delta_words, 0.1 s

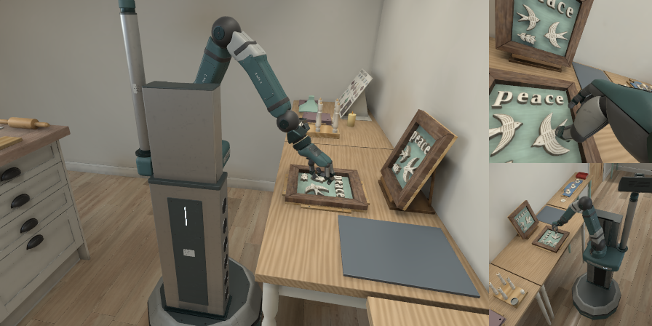R 274 502 950, 18 97 17, 69 0 -72, 27, tips 15 18 124, 15 77 125, 6 43 74. Base. Camera 1432, 0 42 91, 100 -1 0

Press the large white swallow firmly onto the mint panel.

R left 23 up 41 away 11 tipnear 5 ccw 8 tipleft 4 open 23t500484499i499515500m500500500 B500500500
